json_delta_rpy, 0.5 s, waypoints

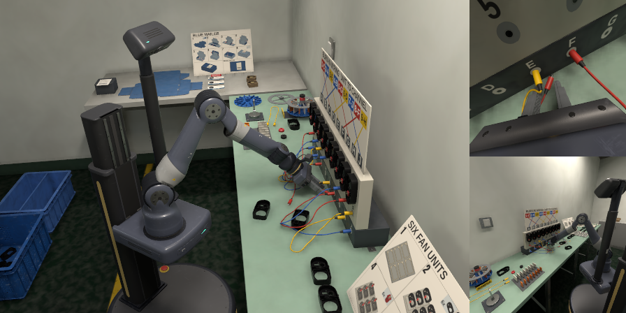R 520 413 16, 69 27 -67, 37 -93 0, 29. Base. Camera 1049 -874 956, -51 70 -49, 83 55 -6

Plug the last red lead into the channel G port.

{"arm": {"position": {"x": 1.3, "y": 0.1, "z": -0.7}, "rotation": {"roll": -0.1, "pitch": 0.0, "yaw": -0.5}, "grip": 0.00}, "base": {"forward": 0.1, "left": 0.0, "turn_left": 0.0}}
